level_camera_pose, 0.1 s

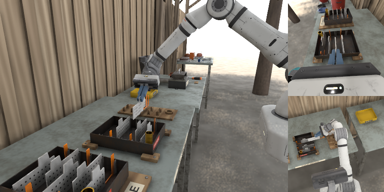R -15 239 788, -27 57 -77, -94 0 33, 3. Base. Camera 372, 0 28 96, 100 0 0
R496560447473557423406500533003 B500500500

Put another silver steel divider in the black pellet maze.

R492560434473557423406500533000
